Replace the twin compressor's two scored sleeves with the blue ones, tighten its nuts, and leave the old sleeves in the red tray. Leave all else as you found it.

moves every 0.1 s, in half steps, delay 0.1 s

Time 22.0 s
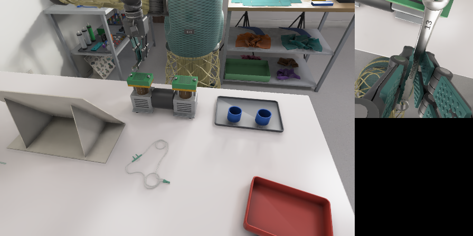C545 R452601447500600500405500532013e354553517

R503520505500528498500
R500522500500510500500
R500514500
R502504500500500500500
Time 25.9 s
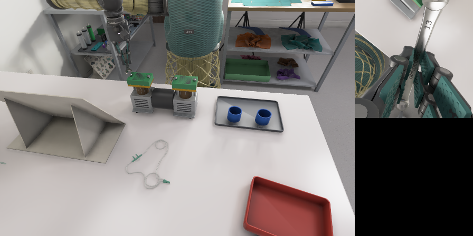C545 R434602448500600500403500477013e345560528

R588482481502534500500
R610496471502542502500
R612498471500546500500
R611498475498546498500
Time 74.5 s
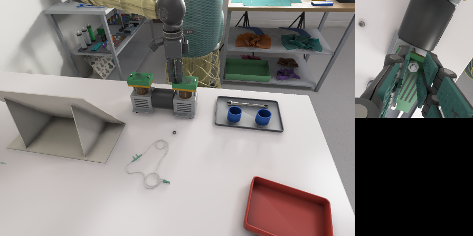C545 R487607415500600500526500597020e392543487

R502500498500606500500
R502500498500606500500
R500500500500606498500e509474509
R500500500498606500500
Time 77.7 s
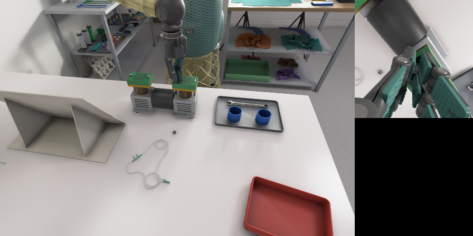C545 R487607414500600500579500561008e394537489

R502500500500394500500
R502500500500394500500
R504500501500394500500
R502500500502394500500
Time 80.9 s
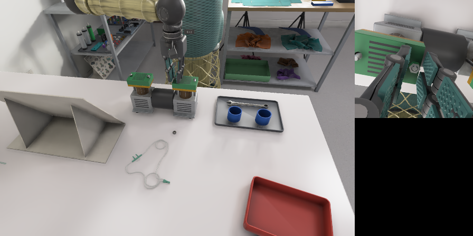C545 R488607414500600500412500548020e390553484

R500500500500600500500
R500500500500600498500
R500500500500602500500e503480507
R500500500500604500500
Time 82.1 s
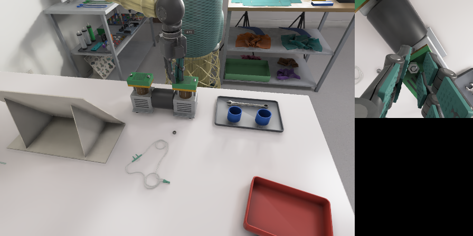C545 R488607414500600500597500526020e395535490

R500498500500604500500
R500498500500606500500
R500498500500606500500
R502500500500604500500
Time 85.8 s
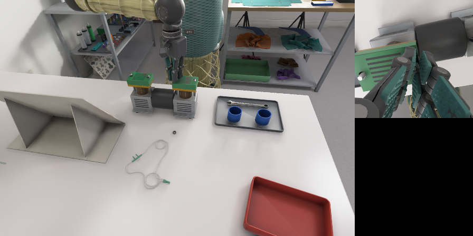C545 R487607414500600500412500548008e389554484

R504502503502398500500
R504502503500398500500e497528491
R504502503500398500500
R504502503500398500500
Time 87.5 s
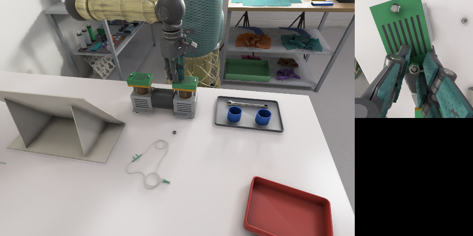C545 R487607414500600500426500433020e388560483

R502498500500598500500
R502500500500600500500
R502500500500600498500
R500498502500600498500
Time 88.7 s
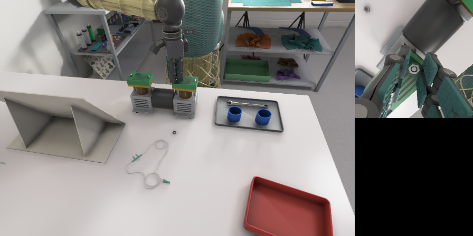C545 R487607414500600500497500600020e391545487

R500500500500606500500e505476509
R500498500500604498500
R500500500500606500500
R502498502500606500500
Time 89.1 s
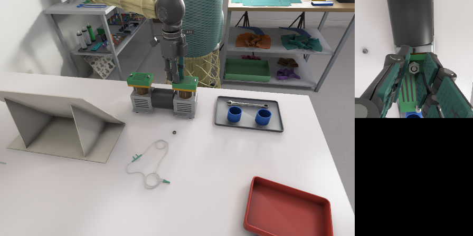C545 R487607414500600500570499571020e393539489

R502498500498606500500
R500498500498604500500
R500498500500604500500
R500498500500606498500e515468510
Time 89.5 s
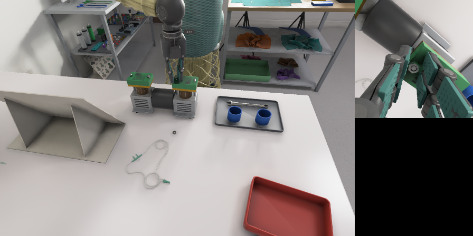C545 R487607414500600500600500499020e396531491

R500500500500604498500
R500500502500606500500
R502498500500606500500
R502498500500606500500
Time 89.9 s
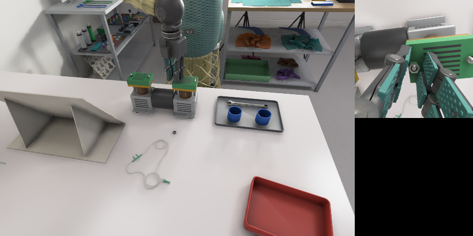C545 R487607414500600500568500427020e401523494

R500498500500582500500
R500498500500540500500
hold
hold
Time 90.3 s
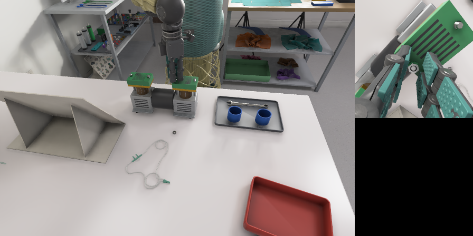C545 R487607414500600500527500404020e404518496

R500500500500498500480
hold
hold
hold
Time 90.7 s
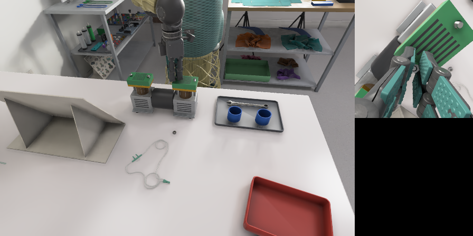C545 R487607414500600500528500404008e404519496

R500498500500494500500
R500498500500456500500
R502498500498414500500
R500498500500396500500e470546483
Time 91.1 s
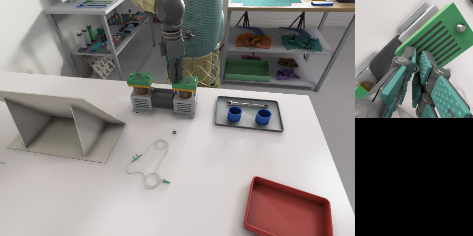C545 R487607414500600500549500413008e401522494

R500498500500396500500
R500500500500394500500
R500500500500394500500
R502500500500396500500
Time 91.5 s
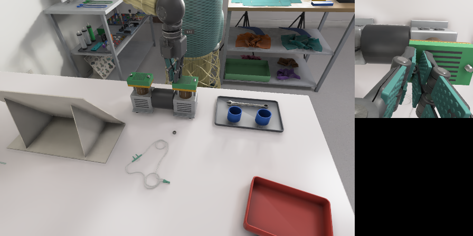C545 R487607414500600500597500475008e396531491

R500500500500396500500
R500500500500394500500
R500500500500394500500
R500500500500394500500
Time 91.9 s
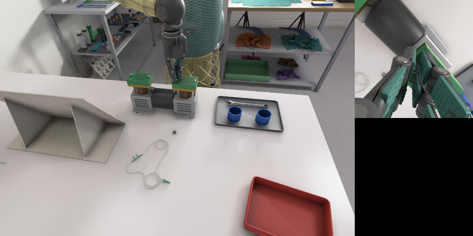C545 R487607414500600500585500552008e393539489

R502500500500394500500e488538488
R500500500500394500500
R500500500500396500500
R500500500500398500500
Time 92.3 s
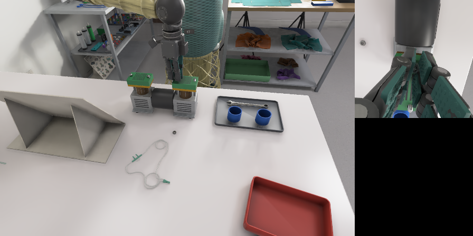C545 R487607414500600500521500598008e391546487

R502500500500398500500
R502500500500400500500
R502500500500400500500
R502500500500400502500e495528493
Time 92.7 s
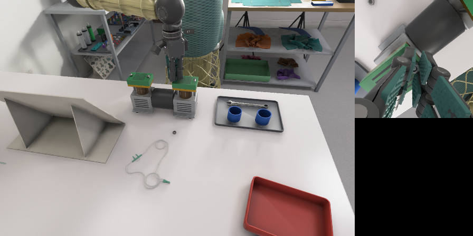C545 R487606414500600500447500585008e390551485

R502500500500400500500
R502500500500398500500
R502500500500398500500
R502500500500400500500
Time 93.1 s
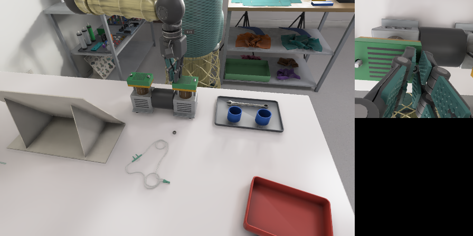C545 R487606414500600500403500524008e389556484

R502500500500400500500
R502500500500398500500e497526493
R502500500500400500500
R502500500500420500500
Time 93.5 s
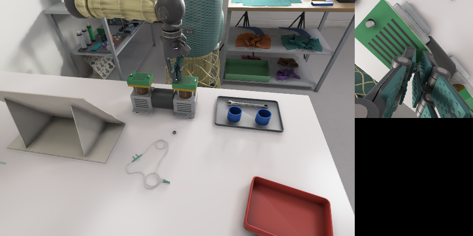C545 R487606414500600500414500449008e389561482

R502500500500460500500
R502502500500488500500
hold
hold
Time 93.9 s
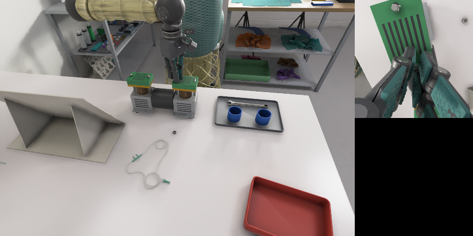C545 R487606414500600500431500428008e389562482

R502502500500500500512
hold
hold
R500500500
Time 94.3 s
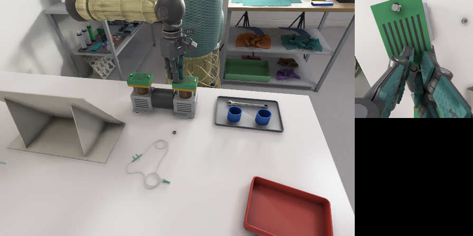C545 R487607414500600500431500428020e389562482

R500498500500520500500
R500498500500560500500
R500498500500588500500
R500498502500598500500e499484506
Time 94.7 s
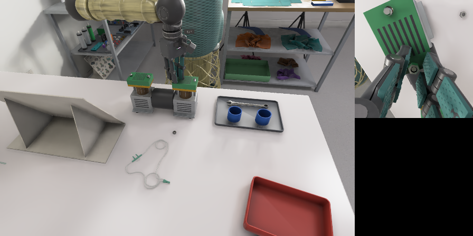C545 R487607414500600500413500451020e389559483

R500500502500600500500
R500500500500600498500
R502498500500600500500
R502498500500600500500e503482505
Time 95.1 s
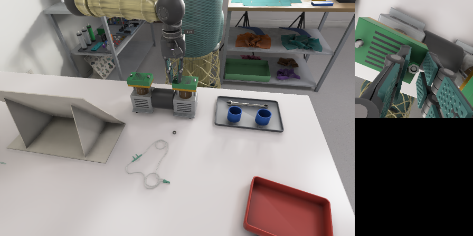C545 R487607414500600500403500525020e389555484

R502500500500600500500
R498500500500600500500
R500498500498600500500
R502498500498600500500
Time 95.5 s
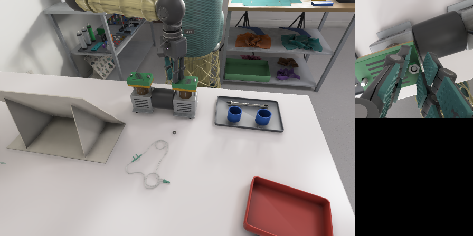C545 R487607414500600500447500585020e390550485

R500498500500600498500
R500498500500600498500e503480507
R500498500500600500500
R500500500500600500500
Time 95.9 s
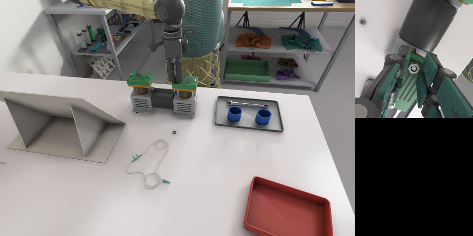C545 R487606414500600500521500598020e391544487

R500500500500600500500
R500498500500598500500
R502498500500598500500
R502498500500600500500e509474509
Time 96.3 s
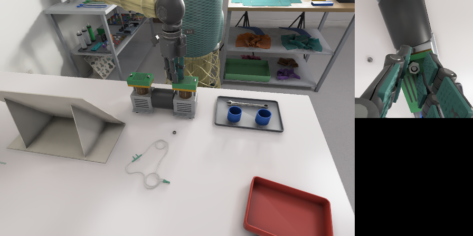C545 R487607414500600500582500557020e394537489

R500498500498600500500
R498500500498600500500
R502498502500580498500
R502498502500542500500
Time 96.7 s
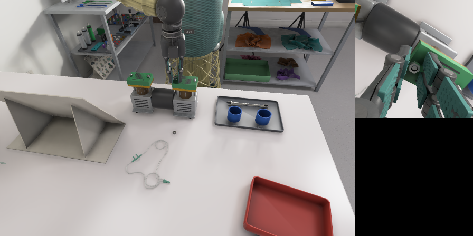C545 R487607414500600500599500486020e396531491

R500500500500512500480
R500500500500500500500
hold
hold
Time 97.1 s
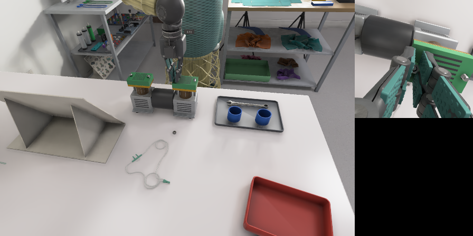C545 R487607414500600500597500476008e396531492

R500500500500480500500
R500500500500438500500
R500500500500408500500
R500500500500398500500
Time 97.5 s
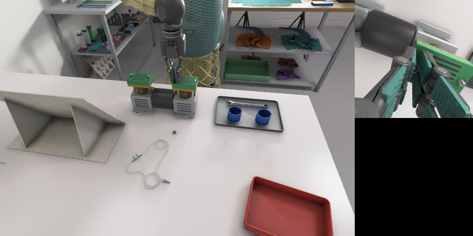C545 R487607414500600500600500507008e395534490

R500500500500398500500
R500500500500396500500e488536488
R502500500500398500500
R502500500500398500500
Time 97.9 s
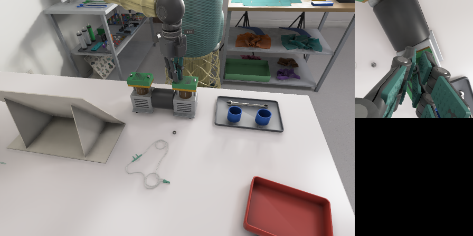C545 R487606414500600500566500575008e392542488

R502500500500396500500
R500500500500396500500
R500500500500398500500e494532489
R502500500500398502500
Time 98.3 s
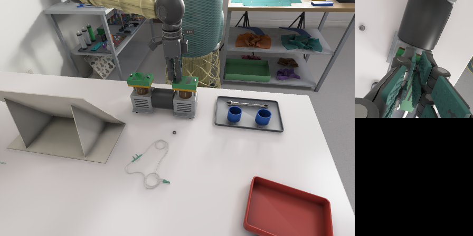C545 R487606414500600500493500600008e390548486

R502500500500396500500
R502500500500396500500
R500500500500398500500
R502500500500398500500e495530493
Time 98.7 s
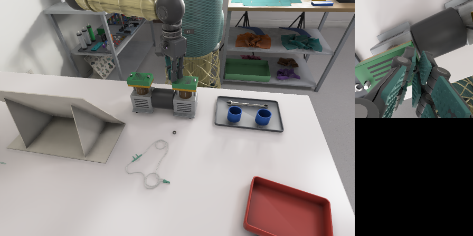C545 R487606414500600500425500566008e389553484

R502500500500396500500
R502500500500396500500
R502498500500396500500
R502496500500398500500
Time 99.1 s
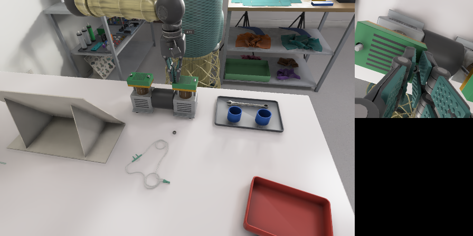C545 R487606414500600500400500493008e389558483

R502494500500398500500
R502492500500416500500e499518496
R500496500500456500500
R500500500
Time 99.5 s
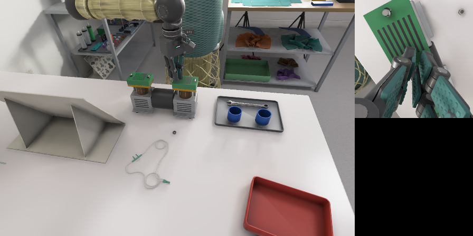C545 R487605414500600500426500433008e389562482

hold
hold
R500492500
R497484495500504500500
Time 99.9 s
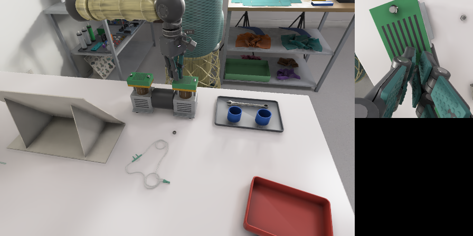C545 R487605414500600500427500432008e389561482

R478480472500520500500
R458482447500538500500
R442494428500552500500
R439512424498558502500
